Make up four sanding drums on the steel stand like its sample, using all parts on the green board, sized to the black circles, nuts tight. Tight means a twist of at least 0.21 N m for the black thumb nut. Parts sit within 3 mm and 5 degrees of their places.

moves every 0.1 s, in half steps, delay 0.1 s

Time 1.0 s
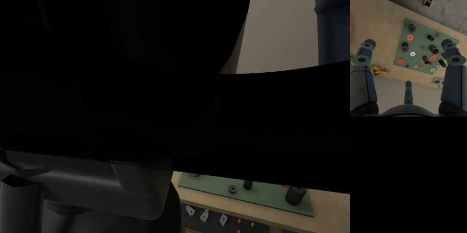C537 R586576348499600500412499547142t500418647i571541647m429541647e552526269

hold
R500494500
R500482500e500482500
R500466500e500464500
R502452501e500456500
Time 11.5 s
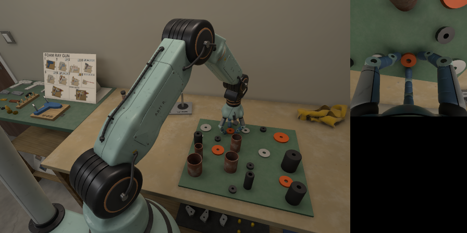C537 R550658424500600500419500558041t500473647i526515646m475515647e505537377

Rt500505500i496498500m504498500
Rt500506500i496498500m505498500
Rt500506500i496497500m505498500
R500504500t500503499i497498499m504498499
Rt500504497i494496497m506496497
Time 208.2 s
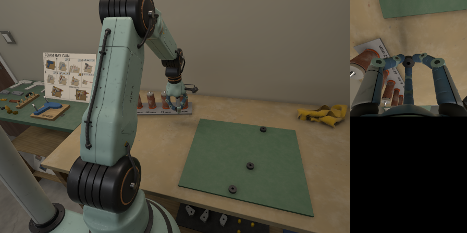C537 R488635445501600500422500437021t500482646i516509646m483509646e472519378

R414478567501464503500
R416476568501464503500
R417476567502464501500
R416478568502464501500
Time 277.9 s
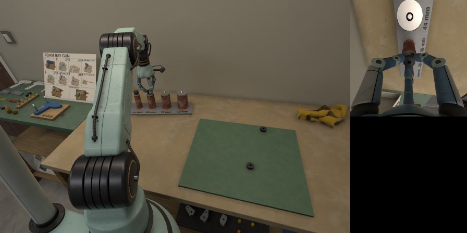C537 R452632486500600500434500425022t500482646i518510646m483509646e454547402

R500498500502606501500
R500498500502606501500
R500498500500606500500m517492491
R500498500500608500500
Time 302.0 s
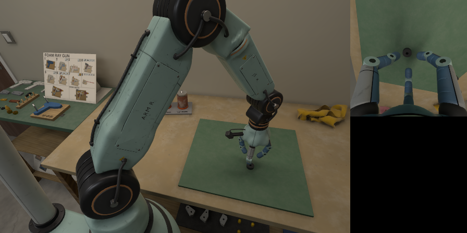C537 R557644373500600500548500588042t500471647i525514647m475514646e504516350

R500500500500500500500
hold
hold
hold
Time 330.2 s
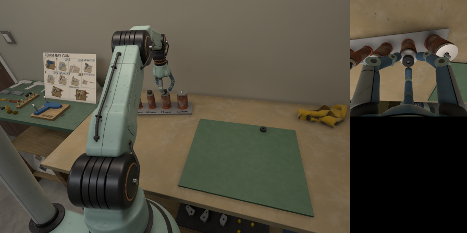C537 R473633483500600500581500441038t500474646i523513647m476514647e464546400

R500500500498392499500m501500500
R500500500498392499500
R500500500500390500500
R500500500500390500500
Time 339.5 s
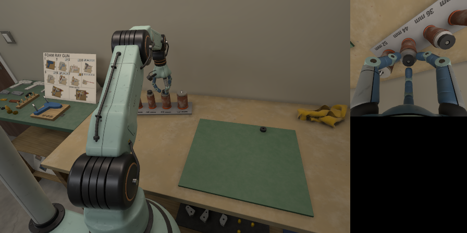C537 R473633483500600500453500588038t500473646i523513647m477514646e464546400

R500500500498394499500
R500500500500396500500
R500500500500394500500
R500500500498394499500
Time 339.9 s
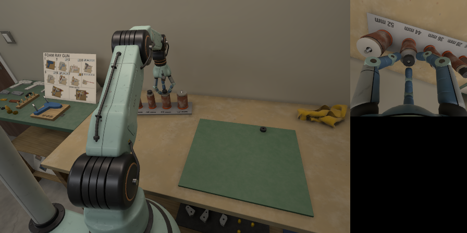C537 R473633483500600500404500527038t500473646i523513647m477514646e464546400

R500500500498394499500
R500500500500394500500
R500500500500402500500
R500500500500438500500
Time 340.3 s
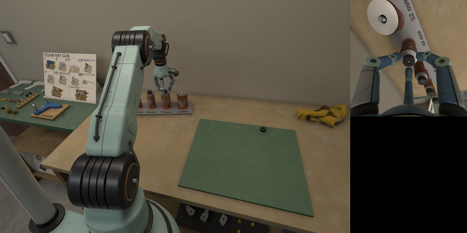C537 R473633483500600500414500449038t500473646i523513647m477514646e464546400

hold
hold
hold
Rt500504500i496498500m503498500
hold
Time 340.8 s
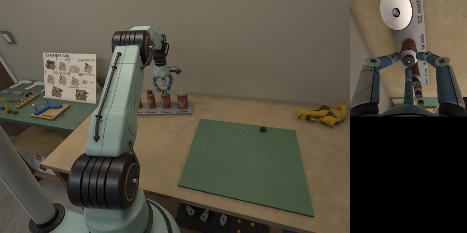C537 R473633483500600500424500435038t500473646i523513647m477514646e465546400

R500500500500502500500t500504500i496498500m503498500
R500500500500504500500t500504500i496497500m503498500
R500500500500504500500t500504500i496497500m503498500
R500500500500504500500t500504500i496497500m503498500
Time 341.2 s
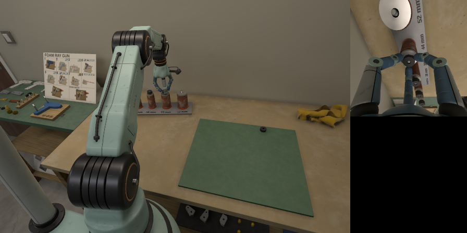C537 R473633483500600500423500436028t500478646i519511647m480512646e465546400

R500500500500508500500t500504500i499500500m503498500
R500500500500514500500t500499500m504498500
R500500500500526500500t500504498i493496497m505497498
R500500500500540500500t500512494i482490490m515491492
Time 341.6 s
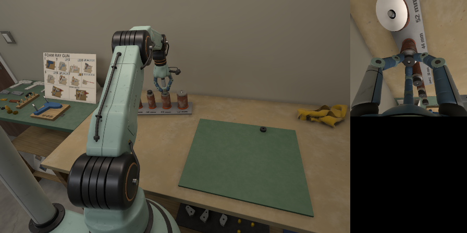C537 R473633483500600500418500443025t500480647i518510647m483510647e465546400

R500500500500566500500t500518491i477487486m519488488
R500498500500592500500t500517492i478488487m518489489
R500498500500602500500t500517492i477488486m519489488
R500498500500606500500t500519490i475486484m522488486
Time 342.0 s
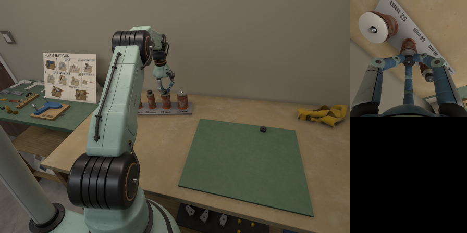C537 R473633483500600500400500496021t500482646i516509646m484509646e464546400

R500498500502606501500t500521489i472484481m524486484
R499498502502606501500t500521488i471483480m525486483
R499498502500606500500
R499498502500606500500i471484480
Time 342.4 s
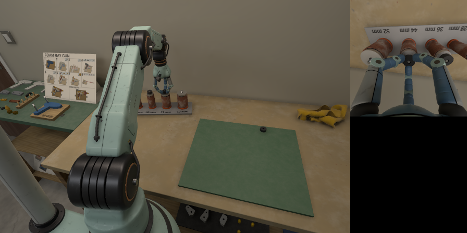C537 R473633483500600500428500569020t500482646i517508646m485509645e465546400

R499498502502606501500
R499498502502606501500
R499498502500606500500
R499496502500604500500
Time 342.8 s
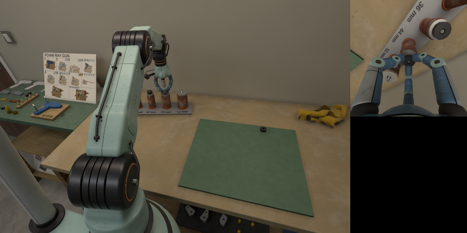C537 R473633483500600500500500600020t500482646i517508646m485509645e465546400

R499496502503604499500
R499498502503608499500
R501496503502606501500
R501496503502604501500t500522488i470487480m522483483
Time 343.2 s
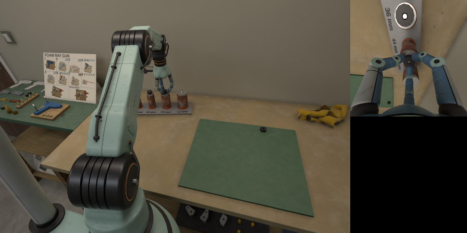C537 R473633483500600500572500569020t500482645i517505646m486512645e464546400

R502496501500596500500i470492481m521479483
R502496501500588500500i469496482m519476483
R502496501501576498500i468498482m517475483
R502496501501568498500t501521488m517473483
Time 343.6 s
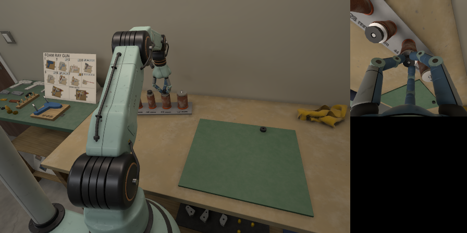C537 R473633483500600500600500507019t500483645i517500645m489515645e464546401

R503496499502560501500t501521488i468500482
R503496499502554501500t501521488i468501482m516471482
R503496499500548500500t501521488i467502482m515469482
R501496498501544498500
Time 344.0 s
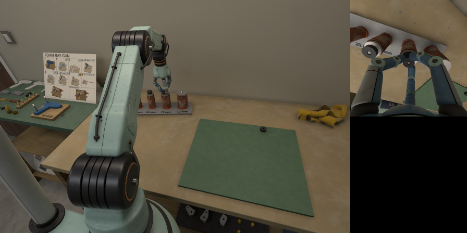C537 R473633484500600500594500465020t500483645i517500645m489516645e464546400

R501496498501538498500t501521488i466504482m514467481
R500496496500532500500t501521488i468506484m514465481
R497496493500526500500t501521488i470509485m514464480
R497496493500520500500t501521488i471512486
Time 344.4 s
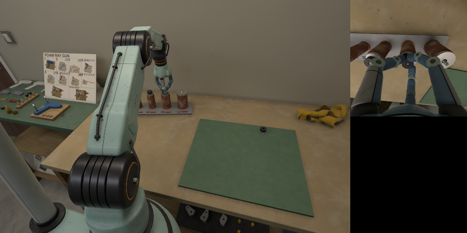C537 R474633484500600500581500442017t500484645i513497643m488517645e465546401

Rt501520488
Rt501520489
Rt502520489
Rt502520489m514463480
Rt501515492i477508490m512471486
R495494492500500500500t500505497i493501497m506490496
R495492492500496500500t500499500i501501500m499500500
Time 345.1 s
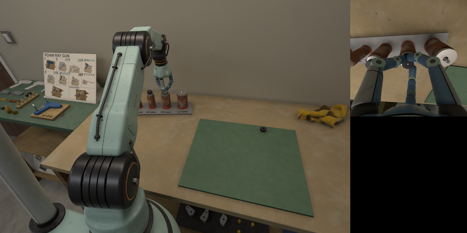C537 R474633485500600500578500437018t500484645i513497644m489518645e464547401

R497492493500490500500t500497500i502502500m497501500
R499494495500480500500t500496500i503504500m494502500
R499498495497456501500t500491501i510510501m490501501
R499502497497430501500t500490501i512512501m490496501
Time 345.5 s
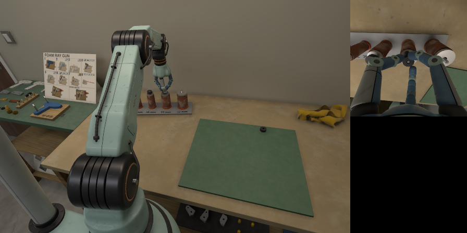C537 R473632484500600500585500447026t500480645i518498644m486520645e464546400

R500502500500418500500t500493501i509518502m493494501
R500500500500422500500t500499501i502511502m496495501
R500500500500452500500i497505502
R500500500500484500500i497500501m499499501
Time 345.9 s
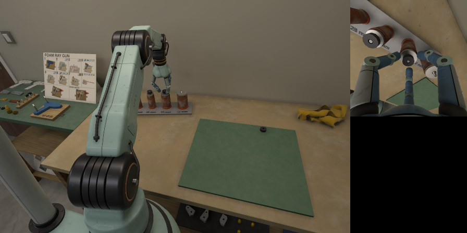C537 R473632484500600500600500500041t500472646i526515646m477515646e464546400

hold
Rm500499500
Rt500505500i495497500m504497500
Rm505497500
R500500500500502500500t500506500i495497500
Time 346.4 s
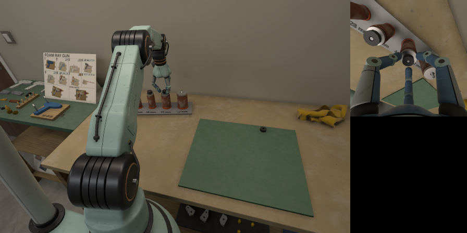C537 R473632483500600500600500503034t500476647i522513647m478513647e464546400

Rt500505500i495497500m505497500
R500500500500502500500t500505500i495497500m505497500
R500500500500504500500t500501500i495497500m505497500
R500500500500506500500t500505498i494497497m505497497
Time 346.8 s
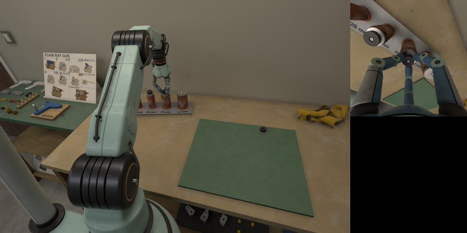C537 R473632483500600500600500501024t500480647i517510648m483510647e464546400

R500500500500508500500t500514493i483491490m516490490
R500500500500514500500t500522488i474485482m525485482
R500500500500526500500t500524486i471484479m528483480
R500498500500536500500t500523487i472484480m527483481
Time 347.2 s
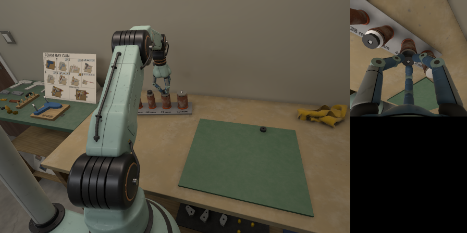C537 R473633483500600500600500492020t500482646i516509646m485510646e464546400

R500498500500540500500m525482481
R501498503500540500500i471486480m523480482
R501498503500542500500m521479483
R501498503503542499500i469489480m520477482
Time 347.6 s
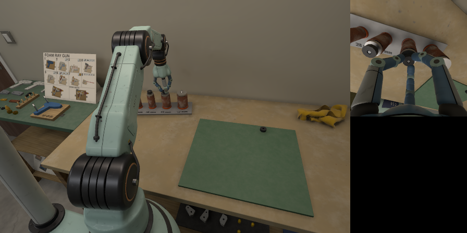C537 R473633483500600499593500463020t500482646i518506646m489514645e464546400

R501498503503538499500i468491480m518475483
R502498504500532500500m517473483
R502498501500526500500i467493480m515471483
R498498499500518500500i471496483m517469481
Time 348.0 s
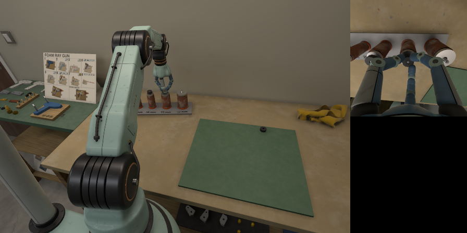C537 R474632484500600500580500440017t500483646i513502644m489516645e464546400

R493504496499510502500t500516491i479492486m520479483
Ri478492485m521479482
hold
hold
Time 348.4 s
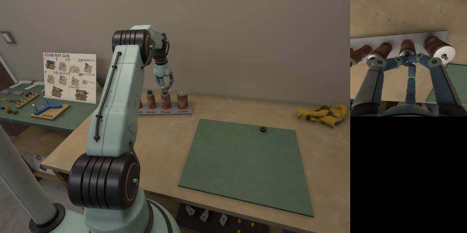C537 R474632484500600501576501435012t500487644i512501643m492515645e465545400

R494506499498496499500t500514492i480493487m519483485
R494506499498494499500t500503497i492499495m508490493
R493506496497488501500t500490502i507508502m493499500
R493506496499482502500t500485503i513511503m486502502
R495506497499474502500t500484504i514513504m483503503
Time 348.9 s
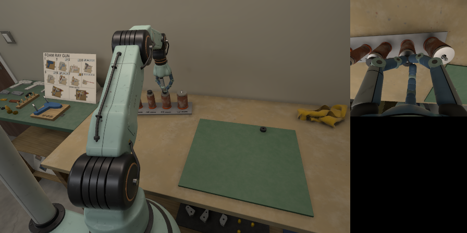C537 R474632484501600500579500438013t500486643i512502643m493516643e464546400

R497506501498466499500t500486503i510509502m484503503
R499504502498464499500t500496501i503504501m491497502
R500506500500468500500t500501500m497496500
R501504498500482500500i499499500m501497500
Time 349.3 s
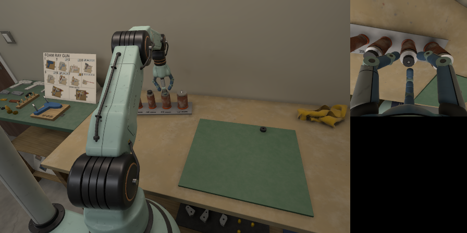C537 R473633484500600500591500457044t500469647i525515647m475517647e464546401

R501500498500494500500
R500500500
hold
Rt500505500i496498500m504497500
hold
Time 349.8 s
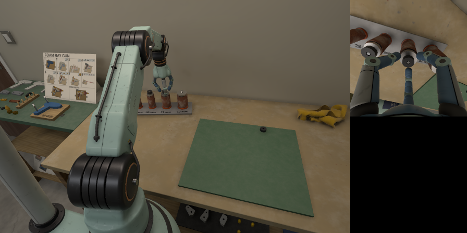C537 R473633484500600500594500465040t500472647i524514647m476514647e464546400

R500500500500502500500t500505500i496498500m504497500
Rt500505500i496497500m505498500
Rt500505500i496497500m505498500
R500500500500502500500t500505500i496497500m505498500
